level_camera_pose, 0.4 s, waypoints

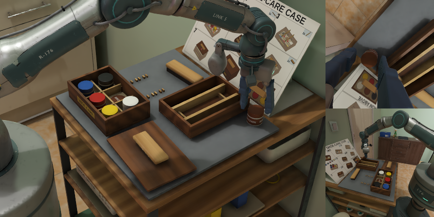R 239 956 1175, 0 100 0, -91 0 42, 56. Base. Camera 1035, 0 64 77, 100 0 0
R560739544500600500409500542056 B500500500

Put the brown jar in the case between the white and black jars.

R560745544500600500409500542056
